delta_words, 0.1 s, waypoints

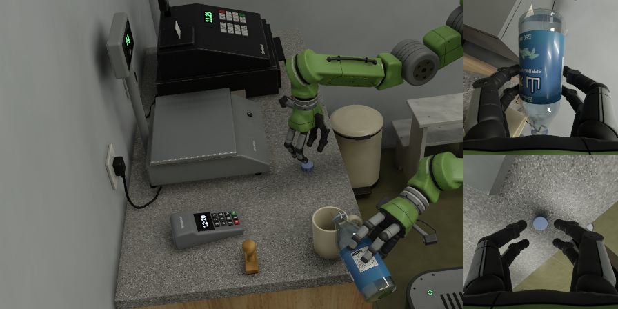R 93 966 1190, 0 100 0, 73 0 68, 43, tips 18 -29 146, 18 29 146, -18 29 146, -18 -29 146. L 163 931 786, -76 35 -55, -12 -91 -40, 60, tips 19 38 146, 18 -38 146, -18 -37 146, -18 37 146. Camera 1031, -7 62 78, 99 11 0

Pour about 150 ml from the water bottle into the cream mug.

R right 0 tipaway 0 close 1t500500500i500500500m500500500r500500500 L right 2 up 6 near 2 tipnear 5 tipright 2 close 15t500475494i500536489m500536489r500464489
